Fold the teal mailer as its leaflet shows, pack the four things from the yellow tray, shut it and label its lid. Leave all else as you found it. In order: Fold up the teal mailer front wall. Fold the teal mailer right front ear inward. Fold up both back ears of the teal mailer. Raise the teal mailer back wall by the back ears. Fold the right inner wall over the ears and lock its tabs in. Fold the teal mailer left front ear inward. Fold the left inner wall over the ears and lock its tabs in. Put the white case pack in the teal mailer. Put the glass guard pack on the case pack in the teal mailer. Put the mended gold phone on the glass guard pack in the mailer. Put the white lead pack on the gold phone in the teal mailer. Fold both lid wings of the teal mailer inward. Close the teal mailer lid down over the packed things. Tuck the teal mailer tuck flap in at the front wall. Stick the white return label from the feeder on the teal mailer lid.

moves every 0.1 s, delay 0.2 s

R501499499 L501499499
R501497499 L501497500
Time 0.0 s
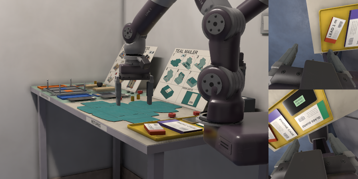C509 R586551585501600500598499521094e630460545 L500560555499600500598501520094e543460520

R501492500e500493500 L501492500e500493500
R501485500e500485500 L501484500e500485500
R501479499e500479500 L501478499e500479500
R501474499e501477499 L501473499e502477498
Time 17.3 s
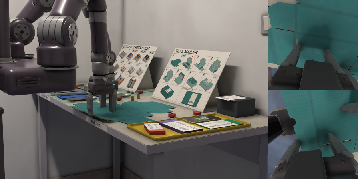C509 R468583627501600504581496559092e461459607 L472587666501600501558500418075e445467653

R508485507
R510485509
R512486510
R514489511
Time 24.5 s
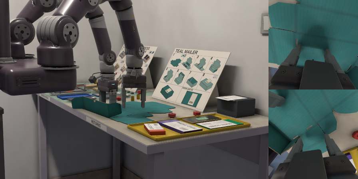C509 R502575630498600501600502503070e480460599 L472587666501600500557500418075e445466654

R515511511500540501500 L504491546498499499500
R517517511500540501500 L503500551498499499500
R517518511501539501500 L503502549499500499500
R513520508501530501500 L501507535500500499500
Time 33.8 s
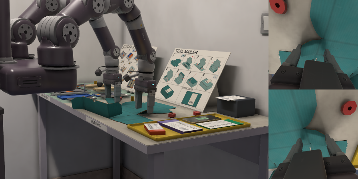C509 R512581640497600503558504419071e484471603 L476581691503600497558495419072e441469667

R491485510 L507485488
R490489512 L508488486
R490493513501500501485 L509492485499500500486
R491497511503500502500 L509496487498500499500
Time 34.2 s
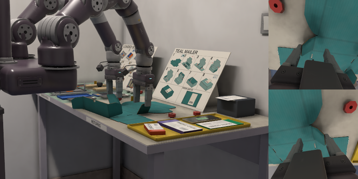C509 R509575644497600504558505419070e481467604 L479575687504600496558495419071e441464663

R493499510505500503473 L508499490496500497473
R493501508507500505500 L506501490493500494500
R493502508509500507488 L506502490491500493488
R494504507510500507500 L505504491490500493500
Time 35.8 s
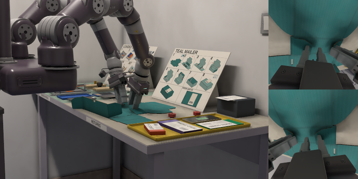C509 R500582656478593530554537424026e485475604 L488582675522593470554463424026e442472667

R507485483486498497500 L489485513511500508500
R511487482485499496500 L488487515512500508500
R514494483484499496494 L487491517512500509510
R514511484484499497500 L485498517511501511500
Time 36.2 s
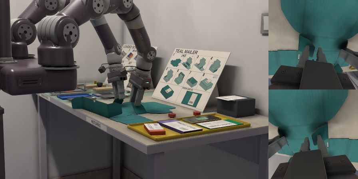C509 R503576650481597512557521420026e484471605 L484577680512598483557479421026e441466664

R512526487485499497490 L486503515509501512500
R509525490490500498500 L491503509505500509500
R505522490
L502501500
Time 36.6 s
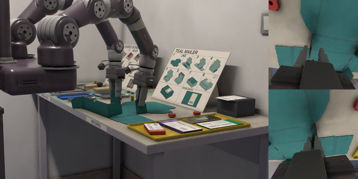C509 R508579646486599493558502419013e485479608 L478576687498600496558498419037e442466664

hold
R503521490
R503502500500500500500 L503501500
hold
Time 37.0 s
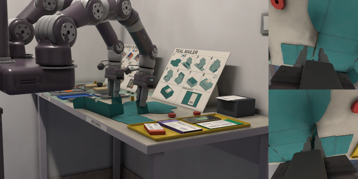C509 R509579646487599493559501419013e485479608 L477576687497600497558500419037e443467663

hold
hold
hold
R498502497
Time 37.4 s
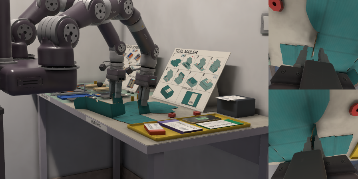C509 R510578646488599493559502419011e485478608 L478577688496600497558500419037e443467663

hold
R499501497499500501515 L501499499
R500500495 L505499499
R503499494500499501500 L508499499500499500500
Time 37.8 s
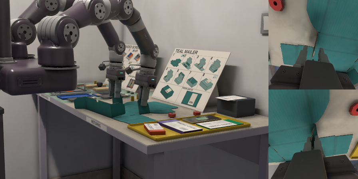C509 R510578646488599493558501419011e485478608 L478577688496600497558500419037e443467663

R505500493 L506499499
R505504493
R502512494499500501500
R500516497498500501484
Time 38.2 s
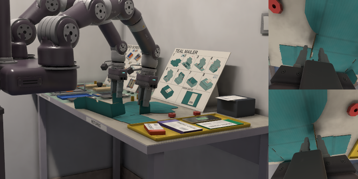C509 R512579644487599492559502419026e486478607 L481576688496600497559500419037e444468663

R499513499
R500507500
R499503499
hold
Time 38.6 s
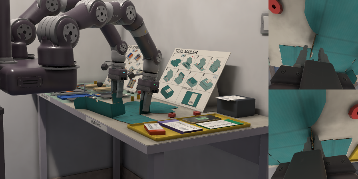C509 R512584643486598490559501419010e487484608 L481576688496600497559500419037e444468663

hold
R500499499500500500490
hold
hold
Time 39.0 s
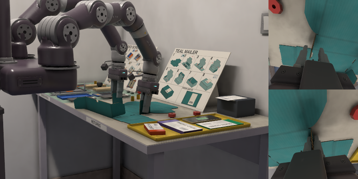C509 R512585643486599490559501419010e487484608 L481576688496600497559500419037e444468663

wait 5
R498499499 L499499500
L498499500
hold
hold
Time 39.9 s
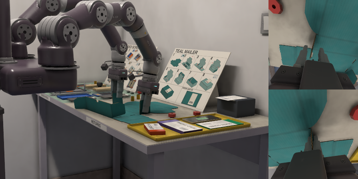C509 R512585643486598490559501419006e487484608 L481576688496600497559500419037e444468663

R499499500501500499500 L499499499500500501500
R500498500502500497500 L497499497499500503500
R501496499504500493500 L494499494497500504497
R500495499507500489500 L492499493496500505500
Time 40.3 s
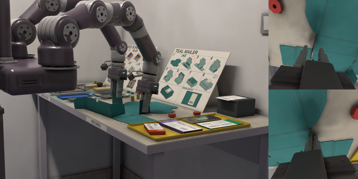C509 R512585643486599491559501419006e487482608 L480576688495600497559500419037e444468663

R499494498510500486500 L492499494496500505500
R498494497511500484500 L493500494496500506500
R498495497511500484500 L493500494496500506500
R498495497511500484500 L493500493497500505500
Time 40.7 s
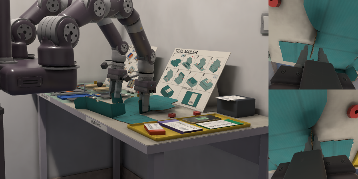C509 R512583643503600502559500419006e482472605 L477576686488599491559500419034e445470664

R498495498511500484500 L493500494497500505497
R495496499510500486500 L493500494497500505500
R495497498510500488500 L494499495497500504500
R497497497509500489500 L494499495497500504480
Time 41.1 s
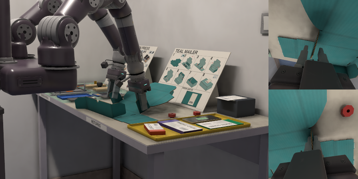C509 R511582642524595517559499419006e475468601 L475577683480597486559500419031e446472664

R497499497506500493500 L497499497499500503500
L499500499501501501490
R500501498
hold
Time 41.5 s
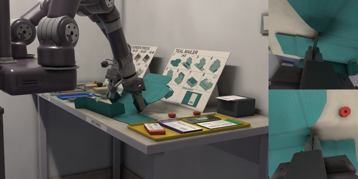C509 R509581642535590527559501419006e467473592 L473577682476596483559501419007e447473664

hold
hold
hold
R500500498500500499514
hold
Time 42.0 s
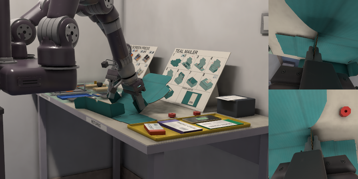C509 R510581642535590527559501420006e467473592 L473577682475596484558501419006e447473664

hold
hold
R500499500500501500510 L499500499502500498500
L497501498505500493500
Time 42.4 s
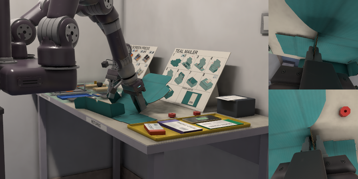C509 R510581642536589527559501420020e467474591 L473577682475595484558501419006e447473664

R498497498 L496502496509500487500
R494488495 L494502495511500484500
R490478492 L494502495511500484500
R489474492 L494502496510500484500
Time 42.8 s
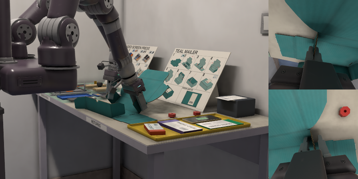C509 R509579641536589527559501419030e466472591 L472578681490599494559501419006e442466661

R491475492499500501494 L495503497510500484500
R496482491496500504500 L497503498508500487500
R502487490493500508500 L498502498506500491500
R505490489492500510500 L499502499505500492500
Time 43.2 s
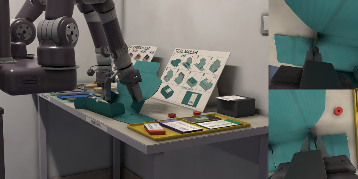C509 R506569638534590525559500419024e464462589 L470579680511599507559499419006e438460658

R505491488492500511493 L499502498505500492500
R504491482492500513500 L498502498506500491500
R505489478493500516500 L496503497508500489500
R504490472498499518492 L496504497509500486500
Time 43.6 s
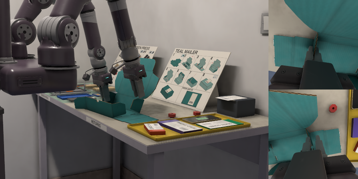C509 R508566632519597514559500419017e474451595 L469581680522596515559499419006e436460657

R504494464507498517500e526493471 L497505497510501485500
R506498457515499516491e530496463 L498506497510501484500
R507501455518500515500e532501458 L498506497511500484500
R506501463515500512500 L498505498509500486500
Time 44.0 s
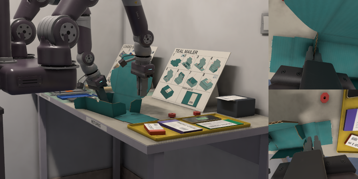C509 R509563618494598521558520421000e485448583 L468583678541587527558498418006e435464657

R503500482508499506500
hold
hold
hold
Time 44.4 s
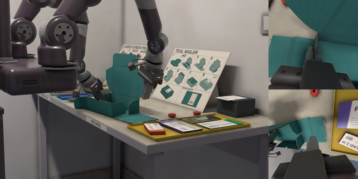C509 R511564608483592534554538425000e492450574 L468584678551579533557498418006e436469657

R499499499
R501499498501500499500
R510499489507502495500 L499499500497500497500
R520500478513503491500 L499499500494500494500
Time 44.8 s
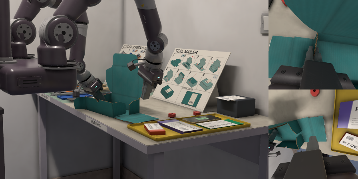C509 R511564608483592535555538425000e492450574 L468584678551579533557498418006e436469657

R520506476516503495500 L499498500492500492500
R514513483517502503500 L499498500492500492500
R508520491517501510500 L499499501491500493500
R504523495517500512500 L499500502491500493500
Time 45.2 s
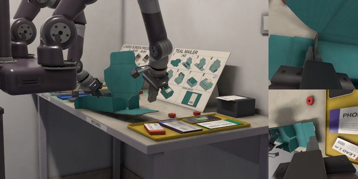C509 R518567601489583554554551433000e499455563 L467584678558578526557485419006e432470662

R498528501513500510500
R491531508508500506500 L499500500498500497500
R482525520
R476516528501501500500
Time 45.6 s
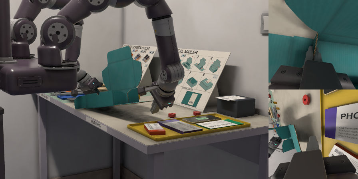C509 R518578601477569569545570444000e509473558 L467583679561577519556476420006e429470666

R481507522
R491501509500500500500
L499501500500500498500
R499499500
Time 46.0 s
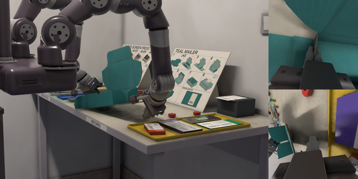C509 R512583609478568570544571445000e508477564 L467583679562576519555475421006e430470666

hold
R498499501
R497495503 L500501499502500501500
R494490506 L500501499505500505500
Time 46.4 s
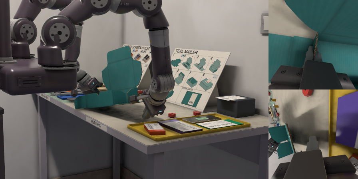C509 R512583609477568569544571445000e508477565 L467583679562576519555475420006e429470667

R492487510499498501500 L501500499506500507500
R490486513497496503500 L501499498507500508500
R487486516496494505500 L501499498507501509500
R485487518496493506510 L500499499507501508500
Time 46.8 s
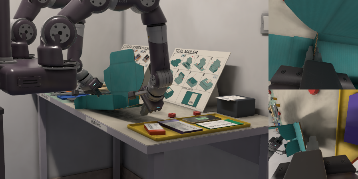C509 R509578613474569567544570444000e506472568 L467584678554580525557487419006e433469661

R486489516496493505508 L500499499505501505500
R488491513497494504504
R489492513497495505500
R487493515497494505510 L499499499500500500500
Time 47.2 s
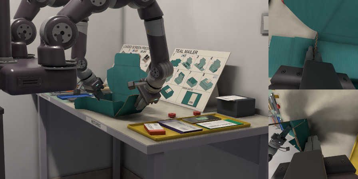C509 R504574619463571560545570444010e503469575 L468584678548582530557497418006e435467657

R487494516498496504500
R487495515499498502500
R488497514
R490498512
